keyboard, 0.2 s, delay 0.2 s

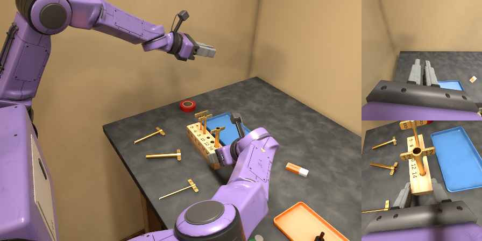R 115 615 671, -32 70 63, 89 0 45, 50. L 95 401 950, 86 35 36, 35 8 -93, 13. Camera 658, 0 59 81, 100 1 0

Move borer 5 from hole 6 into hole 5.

R> x8 L> a2 f20 s20 k4 q3 j7
